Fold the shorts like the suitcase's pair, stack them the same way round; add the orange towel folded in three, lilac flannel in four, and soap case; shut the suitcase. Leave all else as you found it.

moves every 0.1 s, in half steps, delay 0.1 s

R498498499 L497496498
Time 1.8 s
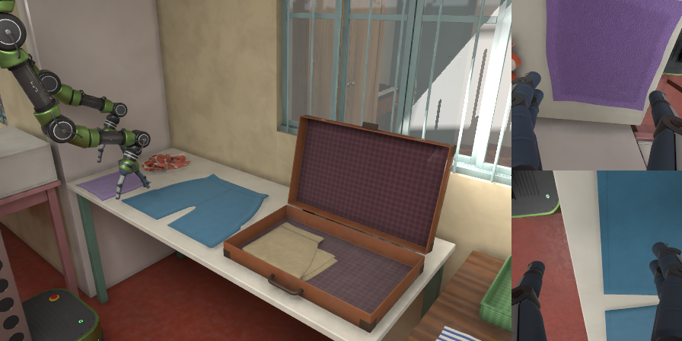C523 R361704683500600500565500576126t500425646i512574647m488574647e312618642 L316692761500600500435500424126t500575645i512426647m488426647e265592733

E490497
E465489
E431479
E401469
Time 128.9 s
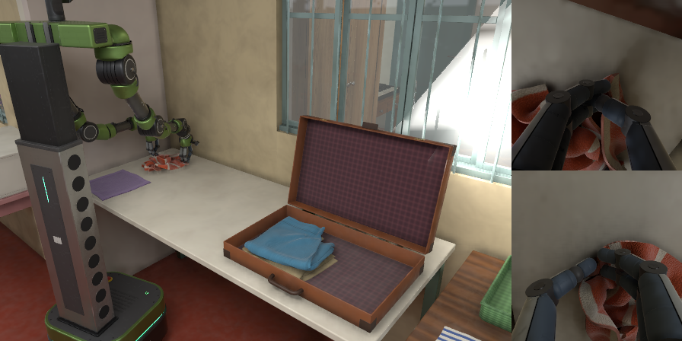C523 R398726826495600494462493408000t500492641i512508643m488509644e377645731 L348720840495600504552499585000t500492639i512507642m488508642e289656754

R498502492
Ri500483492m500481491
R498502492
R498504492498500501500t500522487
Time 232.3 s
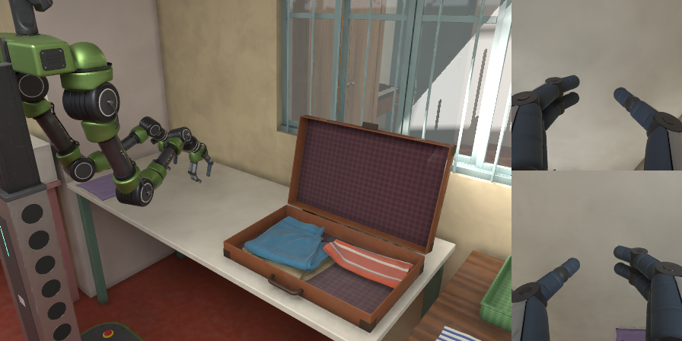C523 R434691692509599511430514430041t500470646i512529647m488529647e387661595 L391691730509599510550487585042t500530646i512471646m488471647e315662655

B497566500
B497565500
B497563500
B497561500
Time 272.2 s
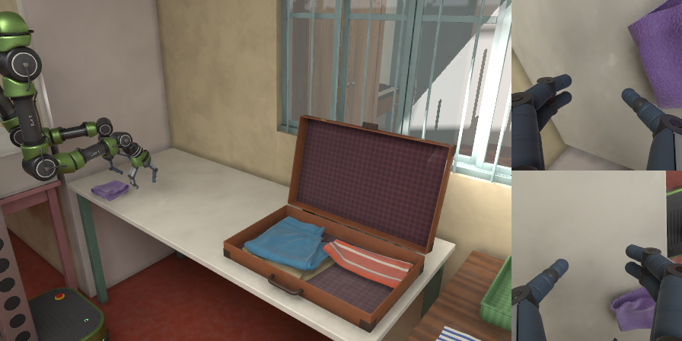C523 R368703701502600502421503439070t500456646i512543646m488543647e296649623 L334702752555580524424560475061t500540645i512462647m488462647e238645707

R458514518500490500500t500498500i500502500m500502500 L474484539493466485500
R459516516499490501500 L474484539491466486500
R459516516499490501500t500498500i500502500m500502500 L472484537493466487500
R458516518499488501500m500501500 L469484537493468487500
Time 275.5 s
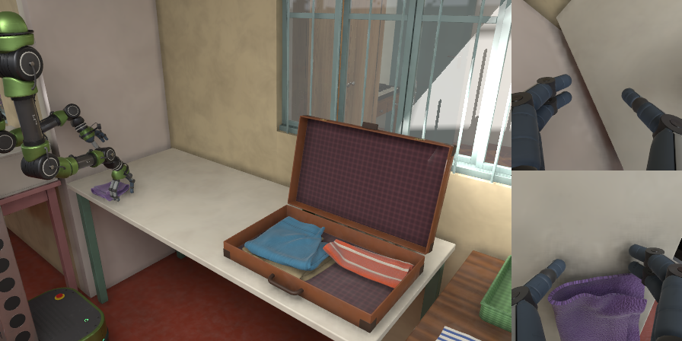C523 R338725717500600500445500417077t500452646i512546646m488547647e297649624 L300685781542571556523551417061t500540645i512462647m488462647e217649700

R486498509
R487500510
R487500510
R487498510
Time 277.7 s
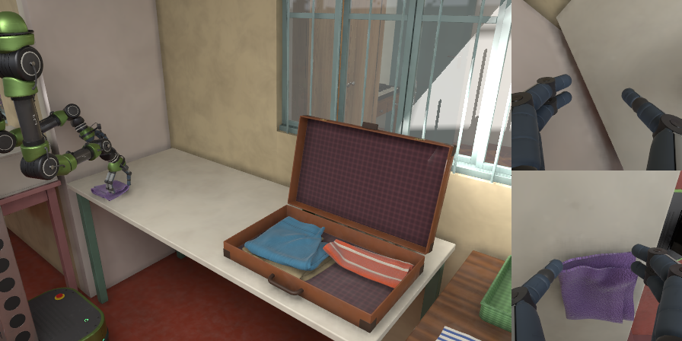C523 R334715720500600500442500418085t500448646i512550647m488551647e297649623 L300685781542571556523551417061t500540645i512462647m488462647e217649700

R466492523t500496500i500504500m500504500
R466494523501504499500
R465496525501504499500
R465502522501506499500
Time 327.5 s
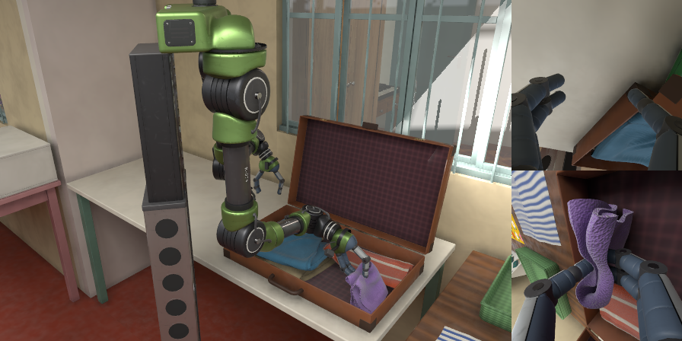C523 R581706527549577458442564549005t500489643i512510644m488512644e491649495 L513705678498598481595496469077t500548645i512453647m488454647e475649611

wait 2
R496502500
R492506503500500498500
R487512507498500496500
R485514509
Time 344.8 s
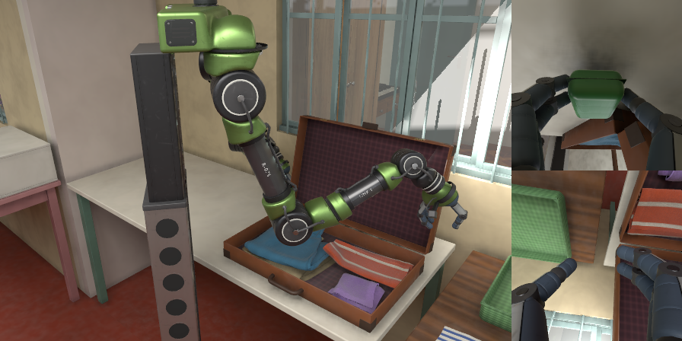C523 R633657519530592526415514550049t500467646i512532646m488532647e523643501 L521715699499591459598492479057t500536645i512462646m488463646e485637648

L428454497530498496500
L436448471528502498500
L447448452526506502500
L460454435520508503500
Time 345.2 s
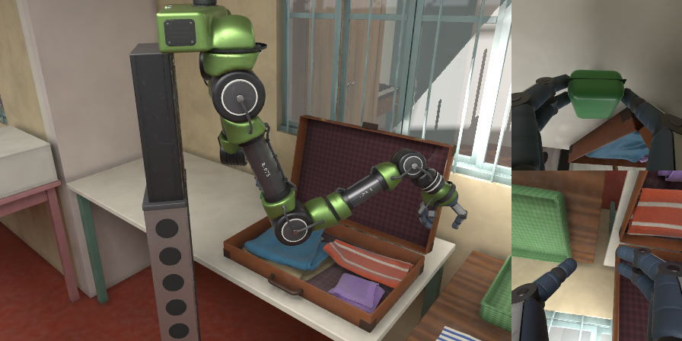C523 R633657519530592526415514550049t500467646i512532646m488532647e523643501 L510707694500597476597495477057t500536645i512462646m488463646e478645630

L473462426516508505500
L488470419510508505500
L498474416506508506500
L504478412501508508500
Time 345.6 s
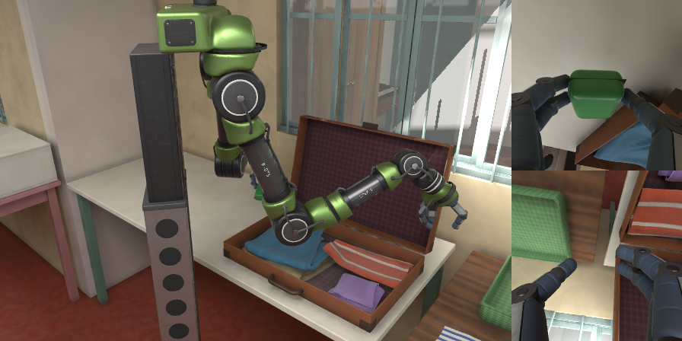C523 R633657519530592526415514550049t500467646i512532646m488532647e523643501 L508702682496598482596499472057t500536645i512462646m488463646e475648613

L506480412499508508500
L508480412497508508500
L510478414495510508500
L510478414495510510500
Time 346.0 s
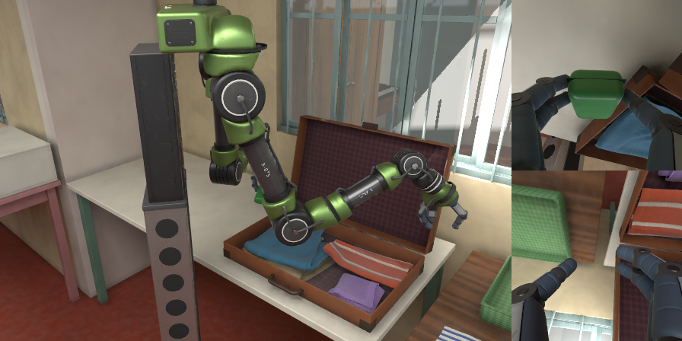C523 R633657519530592526415514550049t500467646i512532646m488532647e523643501 L510699666490598482594504467057t500536645i512462646m488463646e472649600

L508478414495510510500
L508480414495510510500
L510480414495512510500
L512480415493514510500
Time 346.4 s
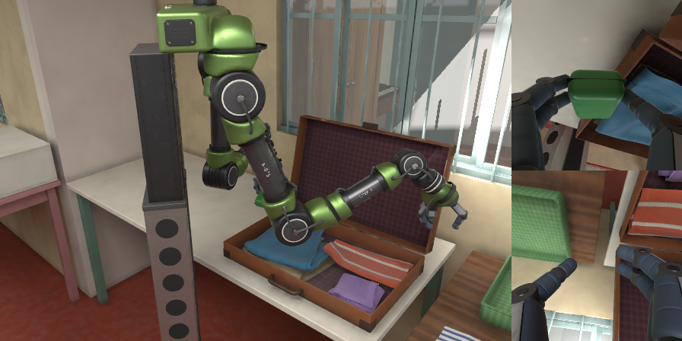C523 R633657519530592526415514550049t500467646i512532646m488532647e523643501 L511695651482596481592509461057t500536645i512462646m488463646e467648592

L518482417493516510500
L530486422493518508500
L541492427494518506500
L553494432496518504500
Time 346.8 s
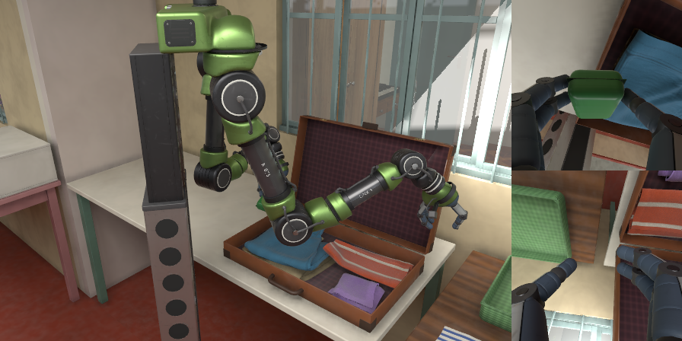C523 R633657519530592526415514550049t500467646i512532646m488532647e523643501 L516692637475595480586513451057t500536645i512462646m488463646e462647590

L559496436498518500500
L562496438500516496500
L560496438500514494500
L561494436501512492500
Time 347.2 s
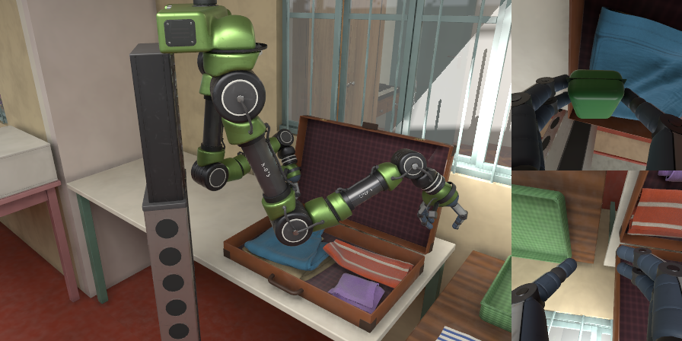C523 R633657519530592526415514550049t500467646i512532646m488532647e523643501 L527692625473595483580513442057t500536645i512462646m488463646e459647594

L559494434501512490500
L557492432501510488500
L553492432499510488500
L549492429499508488500
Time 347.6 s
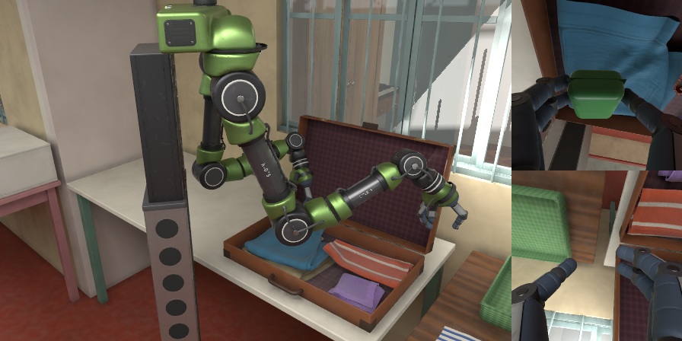C523 R633657519530592526415514550049t500467646i512532646m488532647e523643501 L538691613477596486576509436057t500536645i512462646m488463646e459647598

L545492427497508490500
L541492425495506492500
L539494423493504491500
L535500422490504493500
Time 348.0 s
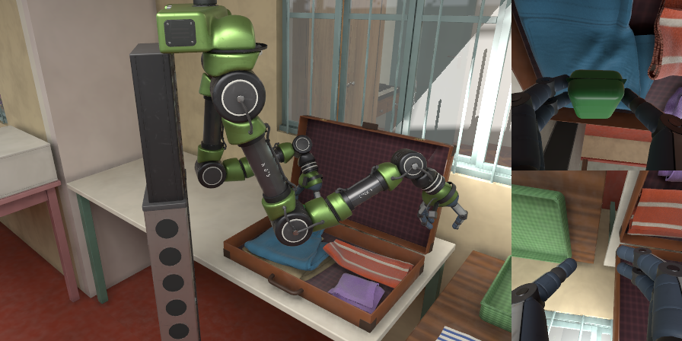C523 R633657519530592526415514550049t500467646i512532646m488532647e523643501 L546690600481597485574504433057t500536645i512462646m488463646e460648601

L530506420488504497500
L524510419488502499500
L522514417486502501500
L518516417486500501500
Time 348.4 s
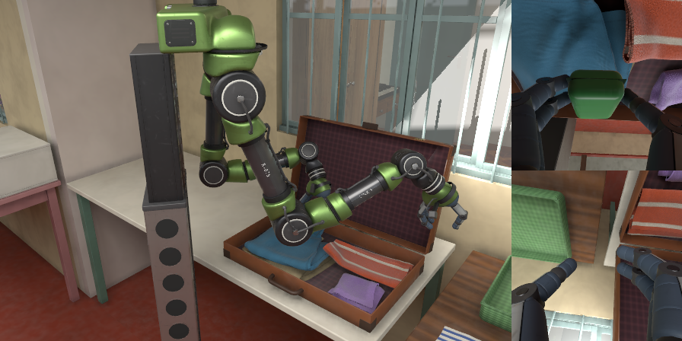C523 R633657519530592526415514550049t500467646i512532646m488532647e523643501 L551692585482596478573498431057t500536645i512462646m488463646e463648604

L516518417486500503500
L512520419486500505500
L510522418485498507500
L506524418485498507500
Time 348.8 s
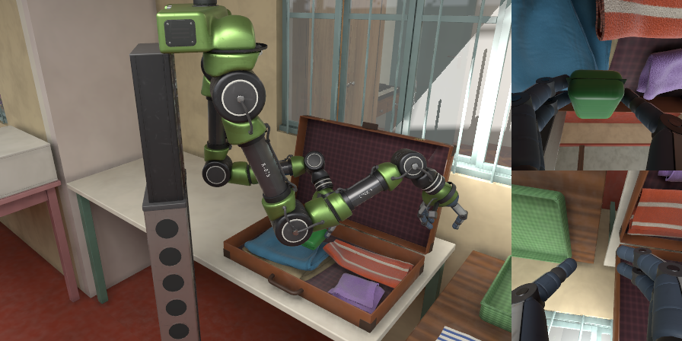C523 R633657519530592526415514550049t500467646i512532646m488532647e523643501 L554696570479593471573495432057t500536645i512462646m488463646e467648605

L504524418485498509500
L502524418485496509500
L499524422485496509500
L497520432487496507500
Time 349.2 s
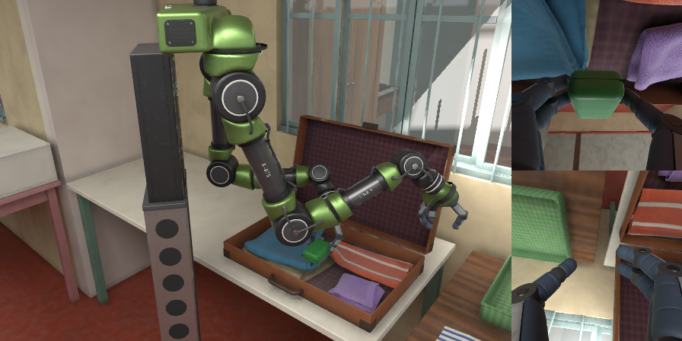C523 R633657519530592526415514550049t500467646i512532646m488532647e523643501 L554700554474589462574494433057t500536645i512462646m488463646e471649605

L497514450489496507500
L498508472
L499502488
hold
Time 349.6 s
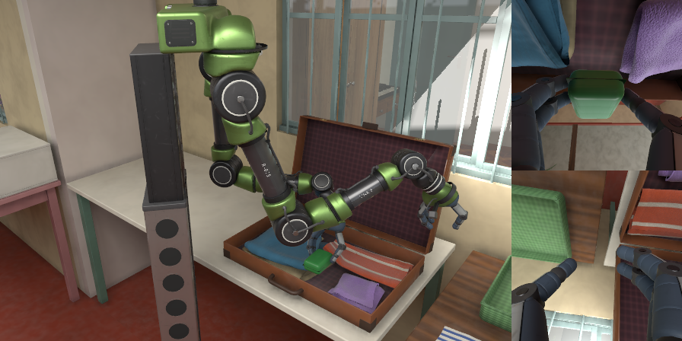C523 R633657519530592526415514550049t500467646i512532646m488532647e523643501 L554702548472586458576493435057t500536645i512462646m488463646e473649604

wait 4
L498498502
hold
hold
L498498502
hold
hold
L500504498
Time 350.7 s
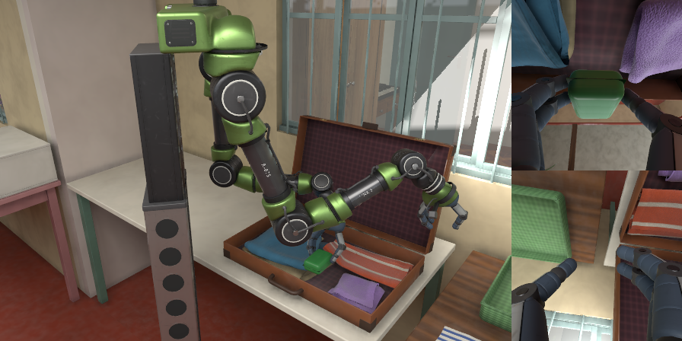C523 R633657519530592526415514550049t500467646i512532646m488532647e523643501 L554702548472586458576493435057t500536645i512462646m488463646e473649605

L502510496
L505520492
L507526490
L505532490
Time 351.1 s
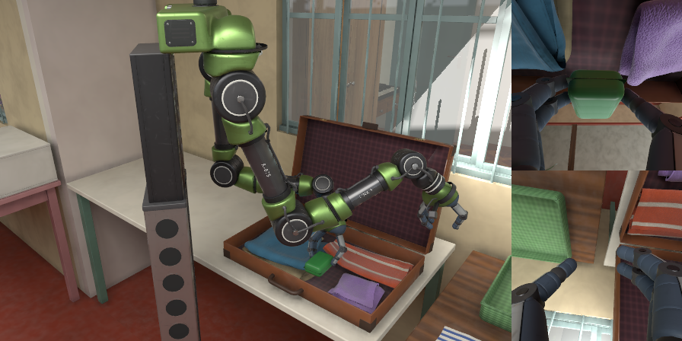C523 R633657519530592526415514550049t500467646i512532646m488532647e523643501 L555706547472586458576493435057t500536645i512462646m488463646e475649604

L505534492
L500534496
L500534498500498498500
L498534498
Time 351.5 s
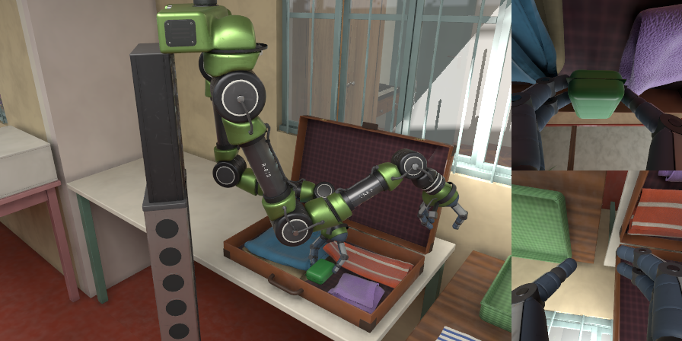C523 R633657519530592526415514550049t500467646i512532646m488532647e523643501 L556713546472586458576493435057t500536645i512462646m488463646e476649604

L498534498
L498528500
L498522500
hold
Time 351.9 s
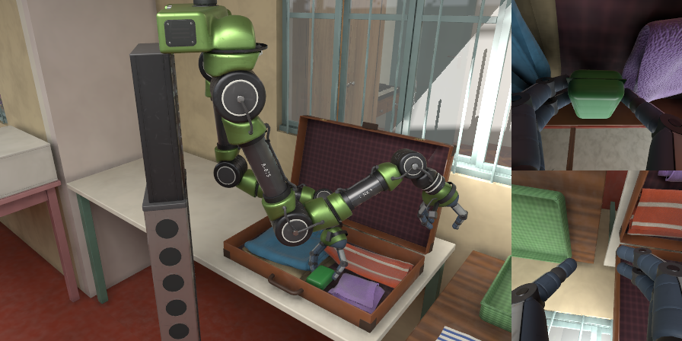C523 R633657519530592526415514550049t500467646i512532646m488532647e523643501 L556718545472586458576493436057t500536645i512462646m488463646e477649603

L498504500
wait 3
L498500502
L498504502
L498506502
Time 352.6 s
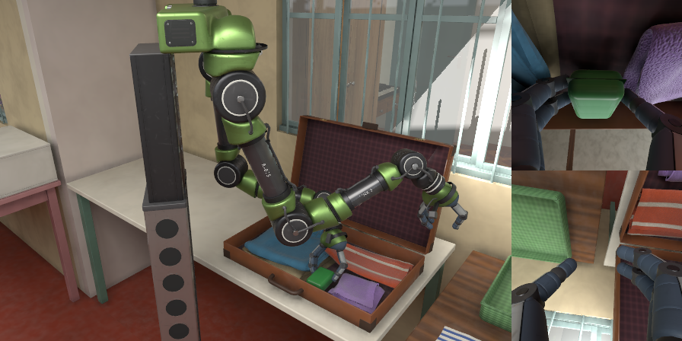C523 R633657519530592526415514550049t500467646i512532646m488532647e523643501 L556719545473586458576493436057t500536645i512462646m488463646e478649603

L498508500
L498508500500502500500
L498508500
L500508500
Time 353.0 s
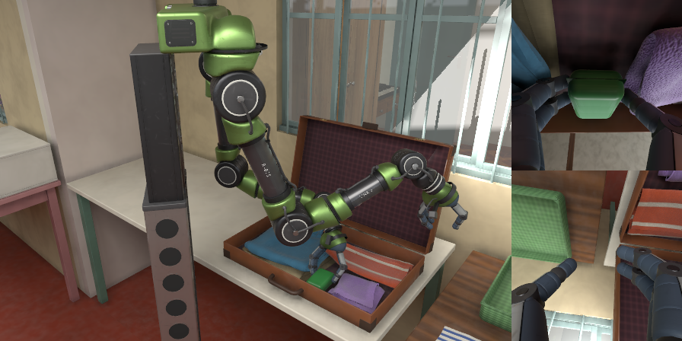C523 R633657519530592526415514550049t500467646i512532646m488532647e523643501 L556720545472586458576493435057t500536645i512462646m488463646e478649603

L498510502
L498496500
hold
hold
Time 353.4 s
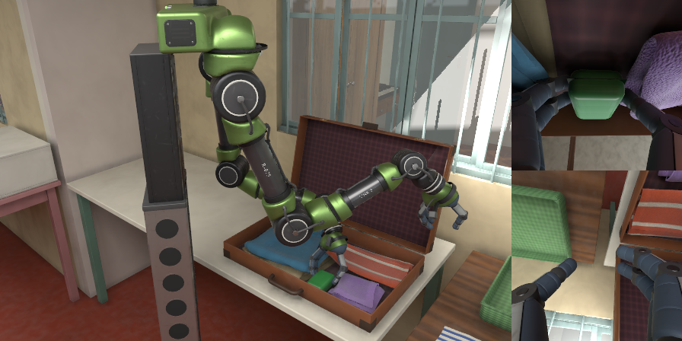C523 R633657519530592526415514550049t500467646i512532646m488532647e523643501 L556720545472587458576493435057t500536645i512462646m488463646e479649603

hold
hold
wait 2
L498502500
L498504500
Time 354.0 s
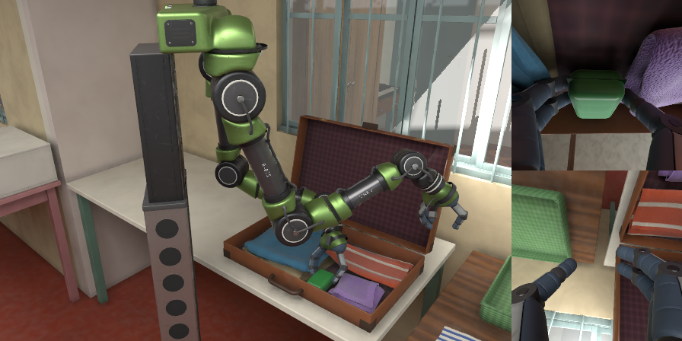C523 R633657519530592526415514550049t500467646i512532646m488532647e523643501 L556720545472586458576493435057t500536645i512462646m488463646e478649603

L498504500
L498504502
L498500502
L498498502
hold
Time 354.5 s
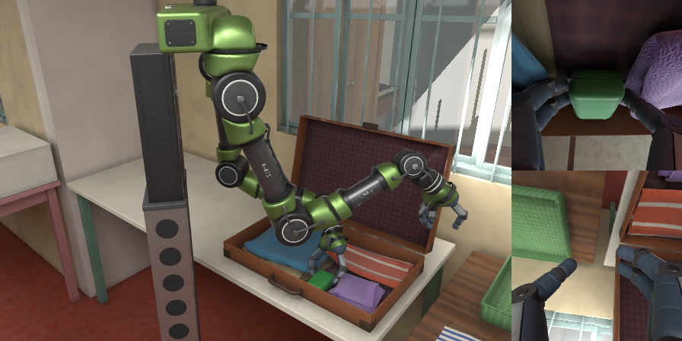C523 R633657519530592526415514550049t500467646i512532646m488532647e523643501 L556721545472586458576493435057t500536645i512462646m488463646e479649603

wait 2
Li500513499
Lt500490499i500509499m500508499
Lt500499500i500503500m500502500
Lt500503500i500499500m500498500
Lt500503500
Lm500498500
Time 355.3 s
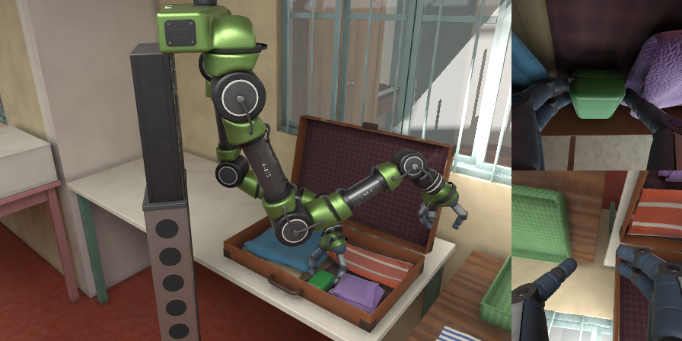C523 R633657519530592526415514550049t500467646i512532646m488532647e523643501 L556721545472586458576493435061t500540645i512462646m488462646e479649603

Lt500505500i500495500m500495500
Lt500505500i500494500m500496500
L498500500t500503500i500493500
hold
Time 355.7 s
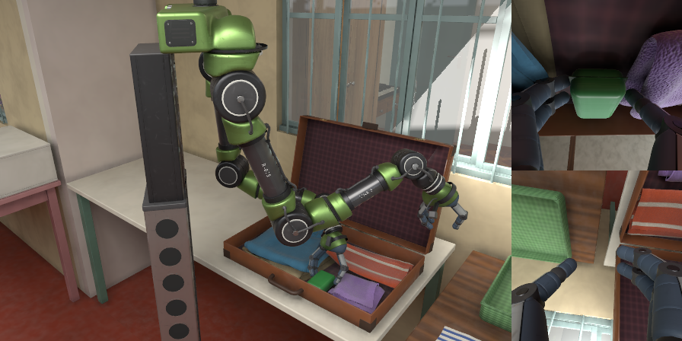C523 R633657519530592526415514550049t500467646i512532646m488532647e523643501 L556721545472586458576493435068t500544645i512460646m488458646e479649603

Lt500499500i500493500
hold
Li500493501
Li500493501
Li500492501
hold
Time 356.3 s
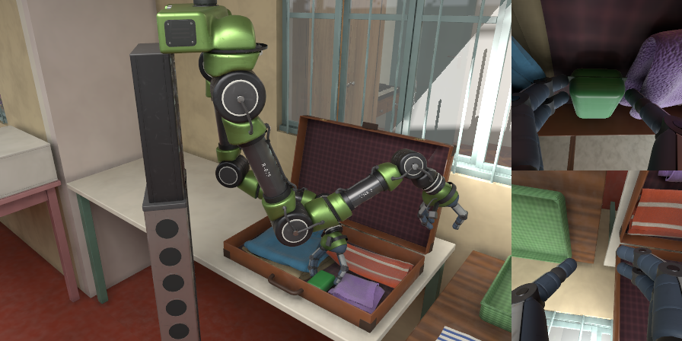C523 R633657519530592526415514550049t500467646i512532646m488532647e523643501 L556721545472586458576493435069t500544645i512458647m488458646e479649603

hold
L498486502
L498472502
L500450502i500496499
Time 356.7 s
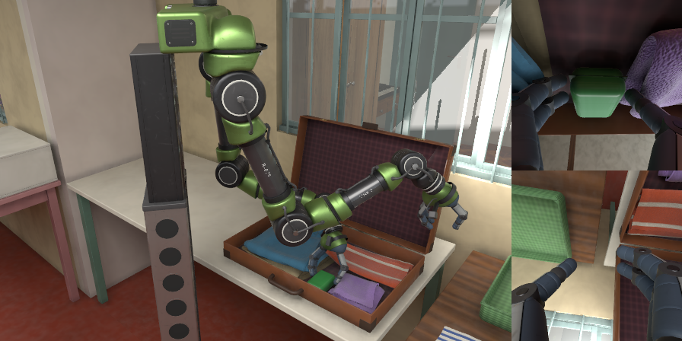C523 R633657519530592526415514550049t500467646i512532646m488532647e523643501 L556719545472586458576493435071t500544645i512453647m488458646e478649603

L500436504i500502499
L497430510i500505499
L495430516i500504500
L492432526
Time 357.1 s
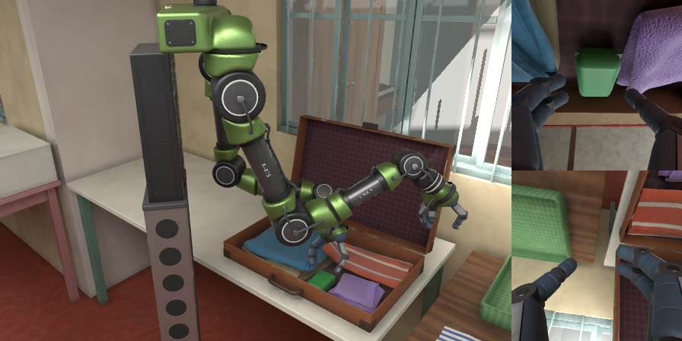C523 R633657519530592526415514550049t500467646i512532646m488532647e523643501 L556706547472587458576493435069t500544645i512456646m488458646e475649604

L488436535502500500500
L483446545508500499500i500501500
L478456553514502497500
L476466558518502497500
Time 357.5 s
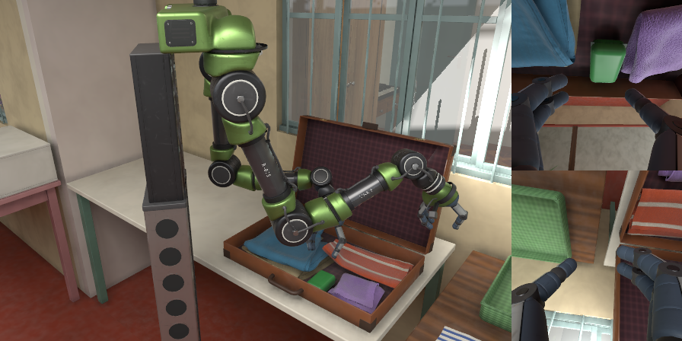C523 R633657519530592526415514550049t500467646i512532646m488532647e523643501 L554697554473588462576495435069t500544645i512457647m488458646e470649605

L474472562518502497500
L473478564518500497500
L471482564518500497500
L471484564518500497500
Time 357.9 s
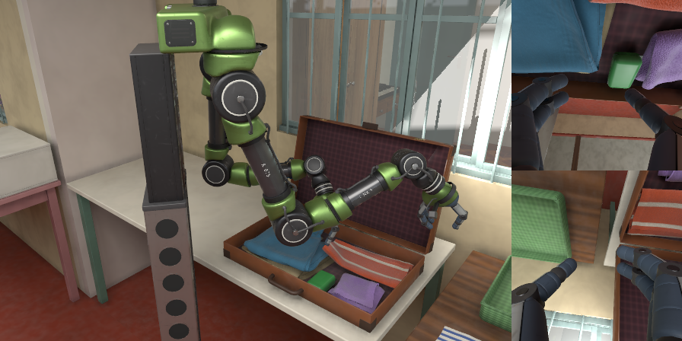C523 R633657519530592526415514550049t500467646i512532646m488532647e523643501 L548693567475593473575501434069t500544645i512457647m488458646e464648606

L469484564518502497500
L469486564516502497500
L469486564516502497500
L469488564516502497500
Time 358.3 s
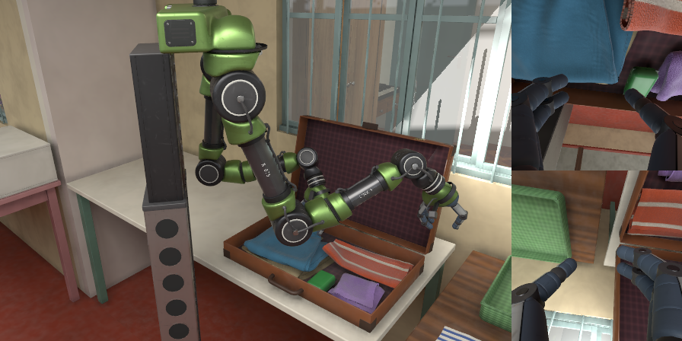C523 R633657519530592526415514550049t500467646i512532646m488532647e523643501 L544691578477596482575506434069t500544645i512457647m488458646e458647605

L469488566516500497500
L467490564514500497500
L467490564514500497500
L465490564512502499500
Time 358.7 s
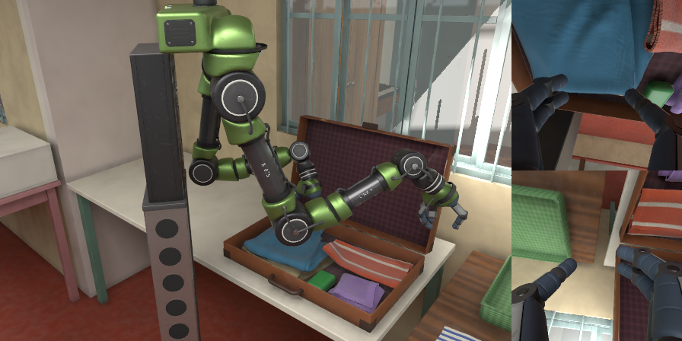C523 R633657519530592526415514550049t500467646i512532646m488532647e523643501 L538689591479597491575510435069t500544645i512457647m488458646e452646604

L465490564512502499500
L465490564512502499500
L465492564514500497500
L465494564514500497500
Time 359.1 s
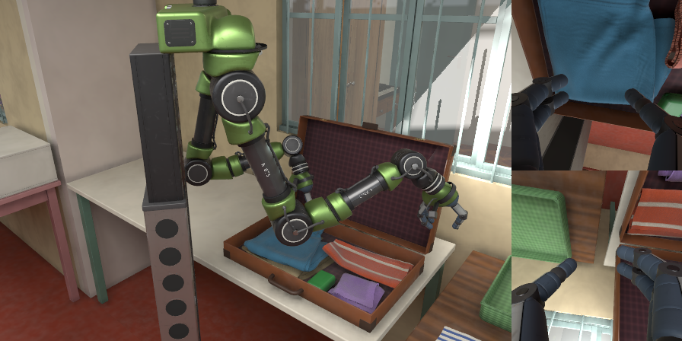C523 R633657519530592526415514550049t500467646i512532646m488532647e523643501 L533687602480598498575514435069t500544645i512457647m488458646e447645600

L466494562514500497500
L470496552512502499500
L477498541
L486500523506500500500
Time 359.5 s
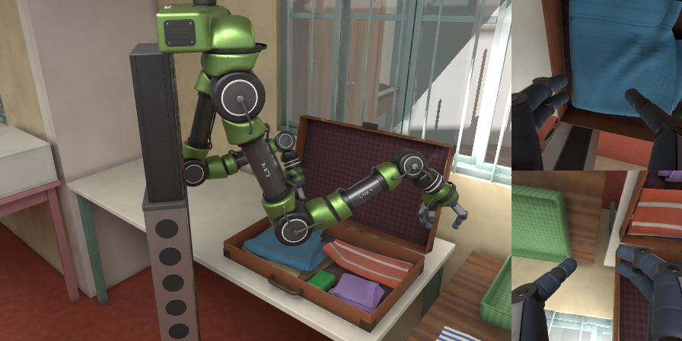C523 R633657519530592526415514550049t500467646i512532646m488532647e523643501 L528687612481598505575517436069t500544645i512457647m488458646e444643595

hold
L496498502502500500500
hold
hold
hold
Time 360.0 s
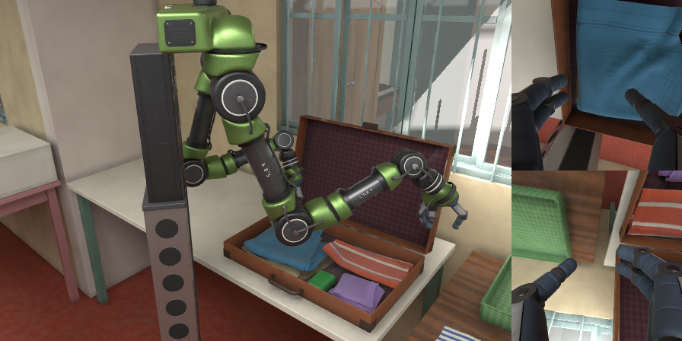C523 R633657519530592526415514550049t500467646i512532646m488532647e523643501 L527687613481598506575518436069t500544645i512457647m488458646e443643594

B499497505
B496491515
L498500498 B493483526
B491476536
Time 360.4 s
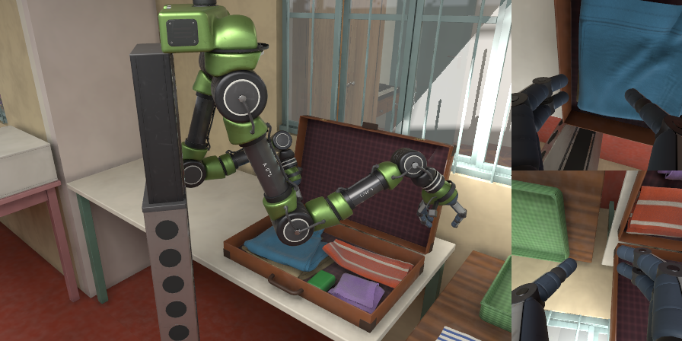C523 R634657524529592528412514545049t500467646i512532646m488532647e524643499 L522687612481598505578518440069t500544645i512457647m488458646e440643590

B489470545
B486465553
B485460561
B484456568
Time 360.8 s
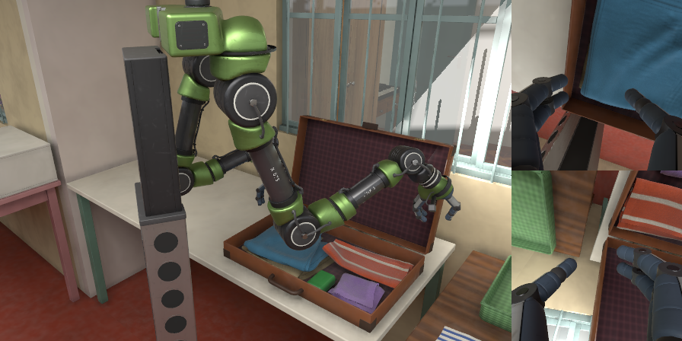C523 R632657534524592532406514532049t500467646i512532646m488532647e528643494 L509687605480598502586518452069t500544645i512457647m488458646e431643570

B484452573
B483450576
B482448579
B482448580
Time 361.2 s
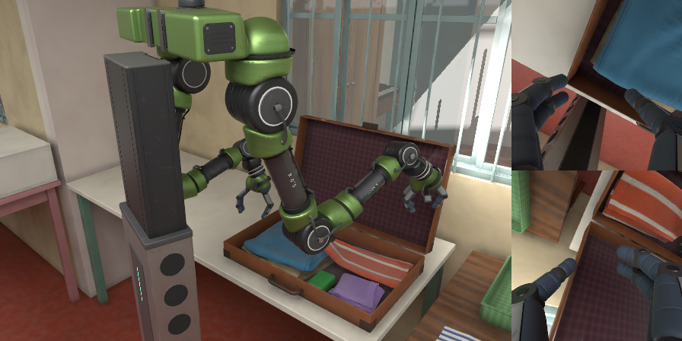C523 R628657550517592536401514510049t500467646i512532646m488532647e535643488 L492687592480598498594518473069t500544645i512457647m488458646e424643540

B482448579
B483450577
B483452574
B484455569
